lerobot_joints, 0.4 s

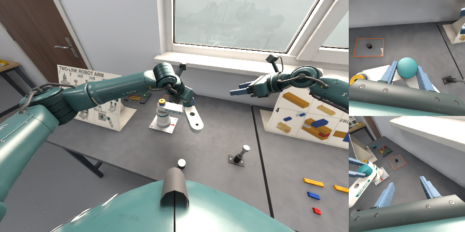R joints 74 69 -74 97 -77 40 -24, 578 -281 247, 60 54 -59, 67 -74 1, 68. L joints 80 19 -81 93 -121 63 35, 547 -59 211, 47 -42 -78, -67 -74 0, 50. Torso joints 398. Base. Head 0 45. Camera 111 0 548, 71 0 -71, 0 -100 0
{"right_j1.pos": 73.7, "right_j2.pos": 68.8, "right_j3.pos": -73.7, "right_j4.pos": 96.7, "right_j5.pos": -77.0, "right_j6.pos": 40.1, "right_j7.pos": -23.7, "right_grip.pos": 61, "left_j1.pos": 80.1, "left_j2.pos": 18.7, "left_j3.pos": -81.1, "left_j4.pos": 93.3, "left_j5.pos": -120.7, "left_j6.pos": 63.1, "left_j7.pos": 35.2, "left_grip.pos": 45, "t1.pos": 397.9, "forward.pos": 0.0, "left.pos": 0.0, "turn_left.pos": 0.0, "pan.pos": 0.1, "tilt.pos": 45.1}

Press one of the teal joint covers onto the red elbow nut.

{"right_j1.pos": 74.2, "right_j2.pos": 68.9, "right_j3.pos": -73.5, "right_j4.pos": 96.9, "right_j5.pos": -77.0, "right_j6.pos": 40.6, "right_j7.pos": -23.4, "right_grip.pos": 61, "left_j1.pos": 80.5, "left_j2.pos": 18.3, "left_j3.pos": -81.1, "left_j4.pos": 92.9, "left_j5.pos": -120.0, "left_j6.pos": 64.0, "left_j7.pos": 34.8, "left_grip.pos": 36, "t1.pos": 398.5, "forward.pos": -0.1, "left.pos": 0.1, "turn_left.pos": 0.0, "pan.pos": 0.0, "tilt.pos": 45.1}
